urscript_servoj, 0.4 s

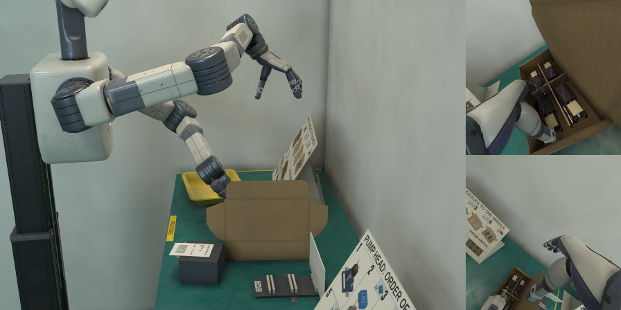R joints 105 13 -85 81 -111 87 -112, 625 23 472, 0 0 -100, 100 0 0, 96, tips 15 -12 123, 21 106 124, 4 106 125, -13 107 122, -28 104 102. L joints 58 22 -98 94 20 -59 90, 514 -20 49, -3 -16 -99, -99 12 1, 92, tips 15 6 124, 24 -100 126, 6 -102 125, -11 -43 56, -22 -42 51. Torso joints 815. Base. Camera 267 -1666 846, 12 94 -31, 99 -14 -2
servoj([1.8347, 0.2217, -1.4840, 1.4101, -1.9396, 1.5111, -1.9564]) # right
rq_move(0) # right
set_thumb([0.015, -0.012, 0.123]) # right
set_index([0.021, 0.106, 0.124]) # right
set_middle([0.004, 0.106, 0.125]) # right
set_ring([-0.013, 0.107, 0.122]) # right
set_little([-0.028, 0.104, 0.102]) # right
servoj([1.0051, 0.3794, -1.7042, 1.6334, 0.3478, -1.0301, 1.5787]) # left
rq_move(11) # left
set_thumb([0.015, 0.006, 0.124]) # left
set_index([0.024, -0.100, 0.126]) # left
set_middle([0.006, -0.102, 0.125]) # left
set_ring([-0.011, -0.043, 0.056]) # left
set_little([-0.022, -0.042, 0.051]) # left
set_torso([0.815])
set_base([0.000, 0.000, 0.0000])

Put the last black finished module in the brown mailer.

servoj([1.8350, 0.2215, -1.4837, 1.4082, -1.9390, 1.5109, -1.9580]) # right
servoj([1.0687, 0.4043, -1.6817, 1.7265, 0.4184, -1.1024, 1.5598]) # left
rq_move(6) # left
set_thumb([0.015, 0.011, 0.123]) # left
set_index([0.024, -0.102, 0.125]) # left
set_middle([0.006, -0.101, 0.125]) # left
set_ring([-0.011, -0.043, 0.055]) # left
set_base([0.000, 0.000, 0.0001])
